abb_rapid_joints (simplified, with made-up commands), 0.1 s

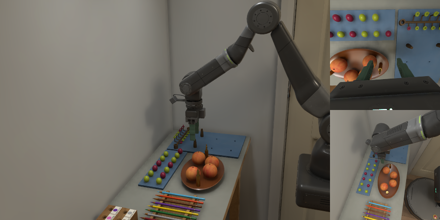R joints -1 43 83 0 55 -4, 580 -57 115, 0 0 -100, 9 -100 0, 62. Torso joints 457. Camera 183 1209 703, 36 -87 -34, -93 -37 -5
MoveAbsJ [-0.9,42.5,82.9,0.0,54.7,-4.4], v10, fine, tool0;
g_MoveTo 61.7;
Set_torso [457.1];

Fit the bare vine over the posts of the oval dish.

MoveAbsJ [4.1,45.9,76.4,0.0,57.9,-7.8], v400, fine, tool0;
g_MoveTo 68.7;
